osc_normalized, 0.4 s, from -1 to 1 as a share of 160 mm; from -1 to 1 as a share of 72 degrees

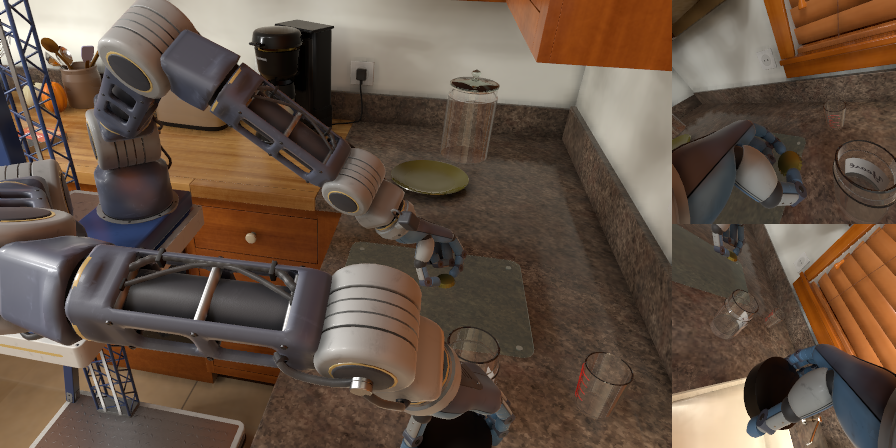R 836 -346 229, 0 0 -100, 82 58 0, 74, tips 13 -5 105, 17 80 106, 3 82 106, -11 77 103. L 832 -48 191, 36 -34 -87, -68 -73 0, 15, tips 14 -19 91, 14 -56 91, 5 -37 57, -9 -35 50. Camera 785 -691 674, -16 84 -52, 98 20 2

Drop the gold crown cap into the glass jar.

[0.000, -0.001, 0.000, 0.000, 0.000, 0.000, -0.46, 0.000, 0.000, 0.000, 0.000, 0.000, 0.000, 0.000, 0.000, 0.000, 0.000, 0.000, 0.000, 0.242, -0.424, -0.035, 0.000, 0.000, 0.000, 1.00, 0.009, -0.015, -0.002, 0.004, 0.017, 0.000, 0.000, 0.000, -0.006, 0.000, 0.000, -0.006]
